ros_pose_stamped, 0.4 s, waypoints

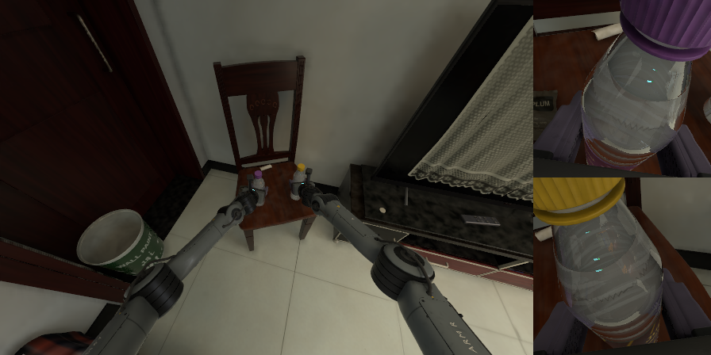R 810 -157 566, 82 9 -57, 11 -99 0, 62. L 770 36 567, 79 -23 -57, -27 -96 0, 62. Base. Head 0 50. Camera 236 0 1283, 64 0 -76, 0 -100 0
right_pose: {position: {x: 0.8099, y: -0.1572, z: 0.5655}, orientation: {x: -0.884, y: -0.051, z: -0.464, w: 0.026}}
right_gripper: {position: 0.0622}
left_pose: {position: {x: 0.7701, y: 0.0360, z: 0.5668}, orientation: {x: 0.876, y: -0.122, z: 0.462, w: 0.065}}
left_gripper: {position: 0.0618}
base: {forward: 0.0000, left: 0.0000, turn_left: 0.000}
head: {pan: 0.001, tilt: 0.870}

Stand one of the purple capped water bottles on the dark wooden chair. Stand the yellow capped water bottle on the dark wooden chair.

right_pose: {position: {x: 0.8111, y: -0.1564, z: 0.5631}, orientation: {x: -0.884, y: -0.050, z: -0.465, w: 0.026}}
right_gripper: {position: 0.0526}
left_pose: {position: {x: 0.7711, y: 0.0352, z: 0.5646}, orientation: {x: 0.876, y: -0.122, z: 0.462, w: 0.065}}
left_gripper: {position: 0.0520}
base: {forward: -0.0001, left: -0.0001, turn_left: 0.000}
